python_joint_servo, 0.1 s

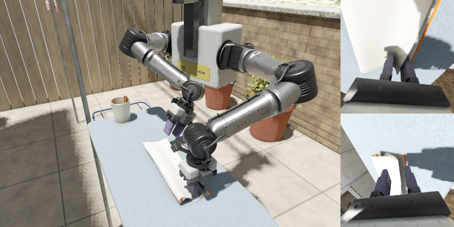R joints 105 -21 -113 88 79 -82 38, 428 190 942, 50 -17 -85, -81 26 -53, 34. L joints 103 57 -122 88 98 -69 100, 551 418 902, 0 0 -100, -95 31 0, 20. Torso joints 293. Base. Camera 974 744 1444, -61 -63 -48, -71 71 -2
right.servo_j([1.836, -0.361, -1.971, 1.537, 1.388, -1.424, 0.665])
right.gripper.move(0.034)
left.servo_j([1.801, 0.990, -2.136, 1.541, 1.712, -1.205, 1.748])
left.gripper.move(0.020)
torso.move(0.293)
base.move(0.000, 0.000, 0.000)

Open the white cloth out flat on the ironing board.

right.servo_j([1.778, -0.345, -1.963, 1.525, 1.332, -1.449, 0.653])
left.servo_j([1.800, 0.990, -2.136, 1.541, 1.711, -1.204, 1.749])
